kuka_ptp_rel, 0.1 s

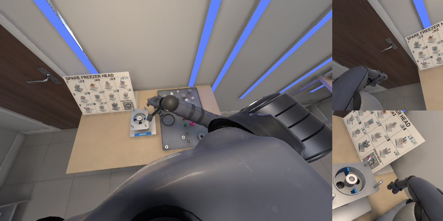R joints 2 28 -34 126 6 -77 30, 411 -124 196, 1 0 -100, 97 24 1, 96, tips 15 -12 123, 24 106 124, 6 106 126, -10 40 66, -21 39 60. L joints 15 70 29 118 75 -103 18, 414 448 536, 0 0 -100, -100 0 0, 96, tips 15 12 123, 21 -106 124, 4 -106 125, -13 -107 122, -28 -104 102. Torso joints 900. Base. Head -29 62. Camera 106 -32 792, 41 -22 -89, -48 -88 0

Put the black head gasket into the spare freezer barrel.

R: PTP_REL {A1 -3.12, A2 1.50, A3 1.48, A4 -1.34, A5 -0.89, A6 3.95, A7 1.21}
L: PTP_REL {A1 0.03, A2 0.03, A3 0.00, A4 0.13, A5 0.04, A6 -0.05, A7 0.12}
